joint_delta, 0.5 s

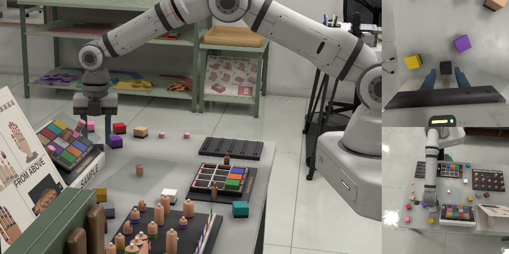R joints 21 59 62 0 59 75, 715 -244 33, 0 0 -100, -100 10 0, 46. Torso joints 481. Camera 744 1344 606, -16 -93 -32, -99 16 3

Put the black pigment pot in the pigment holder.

R500512499500489503492
